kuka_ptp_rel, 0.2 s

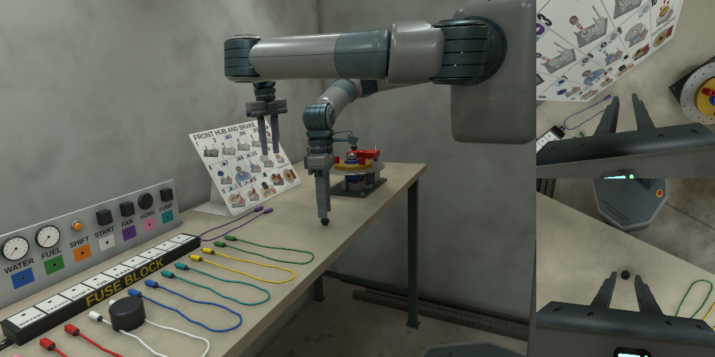R joints 86 -17 -105 89 -95 77 -98, 407 239 43, 0 0 -100, -43 90 0, 42. L joints 96 29 -96 86 -85 87 -143, 677 160 183, 0 0 -100, -33 -94 0, 30. Torso joints 709. Base. Camera -202 1033 394, 70 -67 -24, -71 -70 -9

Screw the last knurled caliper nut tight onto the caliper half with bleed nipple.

R: PTP_REL {A1 -1.33, A2 -0.23, A3 -1.25, A4 -0.87, A5 -1.09, A6 -0.92, A7 -0.22}
